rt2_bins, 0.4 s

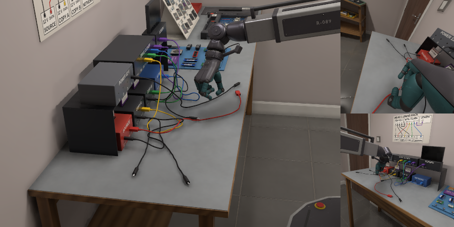R 567 187 86, -24 5 -97, 35 93 -4, 11, tips 17 27 104, 17 69 105, 6 36 87, -8 31 78, -18 32 71. Base. Camera 94 1558 777, 38 -80 -46, -91 -41 -4

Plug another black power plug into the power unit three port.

0 169 131 90 127 127 141 225 128 128 128 128 128 128 128 128 128 128 128 128 128 128 128 128 128 128
